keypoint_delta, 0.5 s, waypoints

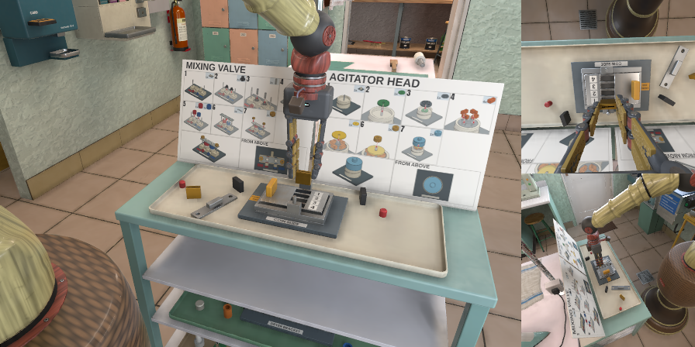R 91 390 739, -1 100 0, -94 -1 34, 33. Camera 494, 0 48 88, 100 1 0

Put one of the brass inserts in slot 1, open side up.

R501514502470499511532500489
